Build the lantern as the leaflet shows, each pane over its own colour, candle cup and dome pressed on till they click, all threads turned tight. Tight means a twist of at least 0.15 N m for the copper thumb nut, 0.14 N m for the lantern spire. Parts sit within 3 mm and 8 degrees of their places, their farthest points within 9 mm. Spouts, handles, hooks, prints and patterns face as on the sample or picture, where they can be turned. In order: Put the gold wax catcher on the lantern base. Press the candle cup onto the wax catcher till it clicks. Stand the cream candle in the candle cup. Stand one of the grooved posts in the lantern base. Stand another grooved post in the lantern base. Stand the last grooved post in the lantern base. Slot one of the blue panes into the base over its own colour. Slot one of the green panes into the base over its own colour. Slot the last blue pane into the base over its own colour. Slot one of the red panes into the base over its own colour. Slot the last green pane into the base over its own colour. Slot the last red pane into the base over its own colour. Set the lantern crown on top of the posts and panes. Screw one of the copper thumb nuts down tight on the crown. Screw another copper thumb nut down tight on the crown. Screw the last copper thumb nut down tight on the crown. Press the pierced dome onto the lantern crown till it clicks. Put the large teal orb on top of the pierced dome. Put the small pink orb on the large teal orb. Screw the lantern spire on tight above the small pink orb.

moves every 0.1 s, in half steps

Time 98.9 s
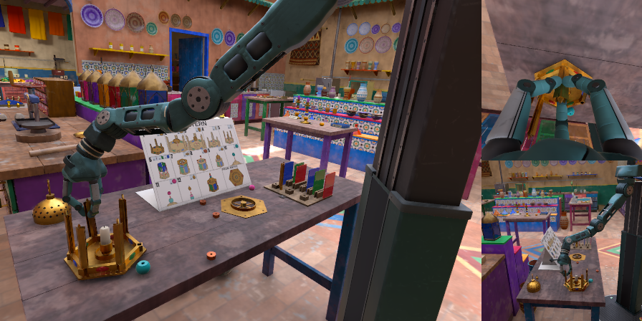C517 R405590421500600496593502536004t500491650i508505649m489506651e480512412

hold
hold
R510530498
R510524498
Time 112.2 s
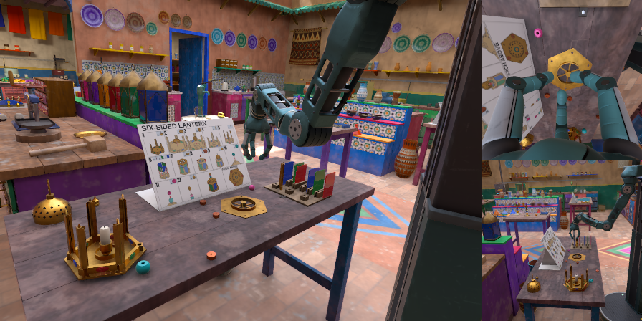C517 R520570511500600500518500402032t500476652i521512652m479512652e546529433

B499501433
B499501442
B499501452
R495500499 B500501465
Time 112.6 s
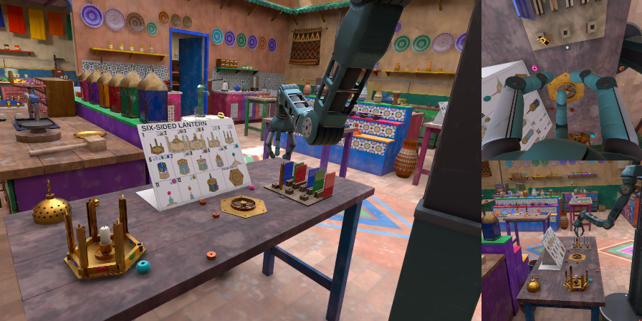C517 R541570518500600500501500400032t500476652i521512652m479512652e554529438

B500501479
B502501490
R497500500500498500500 B512501485
R500500500 B527501470
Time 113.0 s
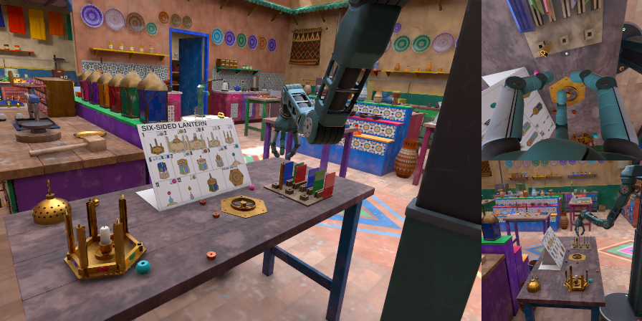C517 R545570521500600501498501400032t500476652i521512652m479512652e555529440

B538500455
B538500454
B527500466
hold
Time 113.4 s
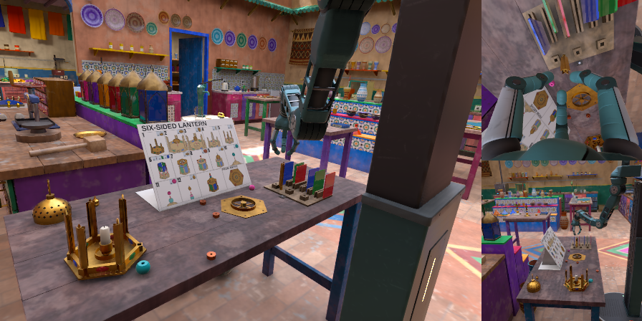C517 R547571536501600500487500401032t500476652i521512652m479512652e551529452

R508492488
hold
hold
hold
